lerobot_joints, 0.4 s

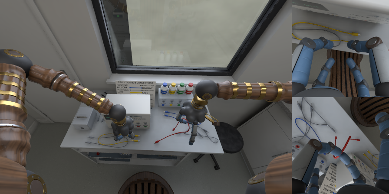R joints 65 91 -105 142 79 -80 -10, 437 -242 1118, 0 1 -100, 3 100 1, 0, tips 0 -9 163, 116 0 177, 0 11 163, -116 0 177. L joints 36 95 -130 136 57 -62 -108, 434 138 988, 9 1 -100, 80 -60 6, 56, tips 0 38 179, 38 0 179, 0 -38 179, -38 0 179. Torso joints 505. Base. Head 0 50. Camera 114 -1 1744, 64 0 -77, 0 -100 0
{"right_j1.pos": 64.9, "right_j2.pos": 91.4, "right_j3.pos": -104.6, "right_j4.pos": 141.8, "right_j5.pos": 79.3, "right_j6.pos": -79.6, "right_j7.pos": -10.4, "right_grip.pos": 0, "right_thumb_x.pos": 0.0, "right_thumb_y.pos": -9.1, "right_thumb_z.pos": 163.1, "right_index_x.pos": 115.6, "right_index_y.pos": 0.0, "right_index_z.pos": 177.0, "right_middle_x.pos": -0.2, "right_middle_y.pos": 10.7, "right_middle_z.pos": 163.2, "right_ring_x.pos": -115.6, "right_ring_y.pos": 0.5, "right_ring_z.pos": 177.5, "left_j1.pos": 35.9, "left_j2.pos": 95.3, "left_j3.pos": -129.7, "left_j4.pos": 135.9, "left_j5.pos": 57.2, "left_j6.pos": -61.7, "left_j7.pos": -108.4, "left_grip.pos": 29, "left_thumb_x.pos": 0.0, "left_thumb_y.pos": 37.7, "left_thumb_z.pos": 178.9, "left_index_x.pos": 37.7, "left_index_y.pos": -0.1, "left_index_z.pos": 178.6, "left_middle_x.pos": 0.0, "left_middle_y.pos": -37.7, "left_middle_z.pos": 178.5, "left_ring_x.pos": -37.7, "left_ring_y.pos": -0.1, "left_ring_z.pos": 178.7, "t1.pos": 504.6, "forward.pos": 0.0, "left.pos": 0.0, "turn_left.pos": 0.0, "pan.pos": 0.1, "tilt.pos": 50.1}

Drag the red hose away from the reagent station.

{"right_j1.pos": 76.9, "right_j2.pos": 92.2, "right_j3.pos": -112.0, "right_j4.pos": 141.0, "right_j5.pos": 73.9, "right_j6.pos": -74.7, "right_j7.pos": -22.1, "right_grip.pos": 0, "right_thumb_x.pos": 0.0, "right_thumb_y.pos": -0.7, "right_thumb_z.pos": 156.9, "right_index_x.pos": 116.0, "right_index_y.pos": 0.0, "right_index_z.pos": 176.8, "right_middle_x.pos": -0.1, "right_middle_y.pos": -2.7, "right_middle_z.pos": 153.9, "right_ring_x.pos": -116.2, "right_ring_y.pos": 0.4, "right_ring_z.pos": 176.9, "left_j1.pos": 36.0, "left_j2.pos": 95.9, "left_j3.pos": -129.2, "left_j4.pos": 136.3, "left_j5.pos": 58.0, "left_j6.pos": -61.7, "left_j7.pos": -108.6, "left_grip.pos": 29, "left_thumb_x.pos": 0.0, "left_thumb_y.pos": 38.2, "left_thumb_z.pos": 179.4, "left_index_x.pos": 37.7, "left_index_y.pos": -0.1, "left_index_z.pos": 178.6, "left_middle_x.pos": 0.0, "left_middle_y.pos": -37.7, "left_middle_z.pos": 178.5, "left_ring_x.pos": -37.9, "left_ring_y.pos": -0.1, "left_ring_z.pos": 178.4, "t1.pos": 499.0, "forward.pos": -0.1, "left.pos": -0.1, "turn_left.pos": 0.0, "pan.pos": 0.1, "tilt.pos": 50.1}
